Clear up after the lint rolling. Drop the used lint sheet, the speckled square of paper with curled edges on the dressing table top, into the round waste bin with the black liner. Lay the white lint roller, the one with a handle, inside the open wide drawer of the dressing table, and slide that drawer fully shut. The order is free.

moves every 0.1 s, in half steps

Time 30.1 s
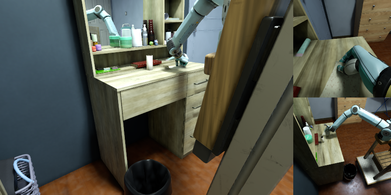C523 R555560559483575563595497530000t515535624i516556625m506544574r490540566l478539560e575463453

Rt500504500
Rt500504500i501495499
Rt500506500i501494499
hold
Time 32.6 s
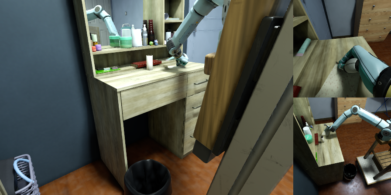C523 R554560559483575563595497530000t515540625i516553626m506545563r490543556l478541551e575463453

R499448494t501519493i503482493e512466487
R496420488t501514495i502487495r500500499l500500499
R491398473t500511497i501490497
R481388458
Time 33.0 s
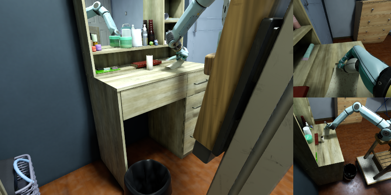C523 R553547556482575564595497530000t515540625i517553626m506545563r490543556l478541551e577454451

R475392443l500500501
R470404432t501512496i502489496r500500501
R472422436t501514495i502487495
R477440446t502515494i503485494l501500500
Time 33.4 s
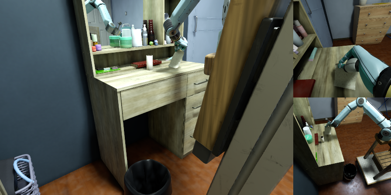C523 R549531546483575564595496530000t515541625i516554626m506545563r490543557l478542552e576438443

R485462465t502517494i503483494r500500499
Rt501515495i502485495e504486491
Rt501511496i501489496
R501496497t501511496
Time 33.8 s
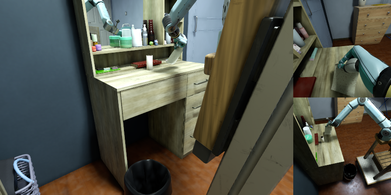C523 R547528543483575563595496530000t515539625i517552626m506545563r490543556l478542551e576434440

Rt501512496
Rt501514497
Rr500500501
Rt501514496i502490496
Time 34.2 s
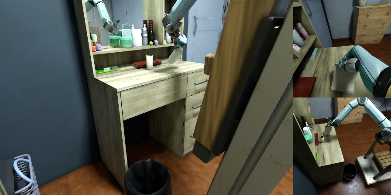C523 R547528543483575563595496530000t514540626i517551625m506545563r490543556l478542551e577434440

Rt501515496
Rt501516496i501488496
hold
hold
